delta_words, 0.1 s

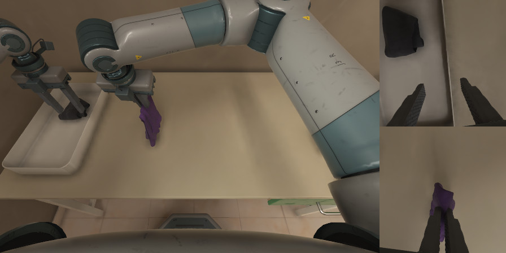R -151 406 376, 3 94 34, 100 0 -9, 8. L -439 463 400, -1 100 0, 100 1 4, 66. Base. Head 0 55. Camera 1422, 0 82 57, 100 0 0

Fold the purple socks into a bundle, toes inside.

R right 10 up 23 away 9 tipaway 4 ccw 5 tipright 1 L right 0 B500500500 E501500
